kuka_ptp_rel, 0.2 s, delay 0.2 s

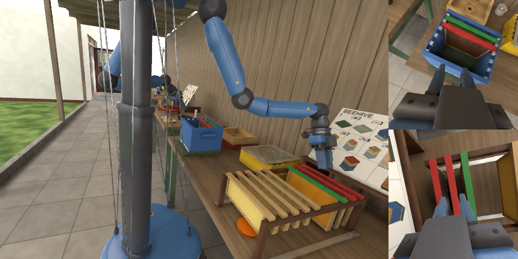R joints 57 21 71 -22 -82 65, 301 -699 924, -21 -35 -91, -86 51 0, 28. L joints -15 -38 137 0 -59 0, 343 145 1009, 62 -17 -76, -26 -97 0, 36. Torso joints 809. Base. Camera -564 -690 1227, 75 59 -29, 64 -76 9

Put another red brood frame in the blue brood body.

R: PTP_REL {A1 -0.05, A2 0.65, A3 -5.44, A4 -0.45, A5 4.44, A6 1.92}
R: GRIP(33.5)
L: PTP_REL {A1 0.32, A2 -0.04, A3 -0.01, A4 0.27, A5 0.07, A6 -0.36}
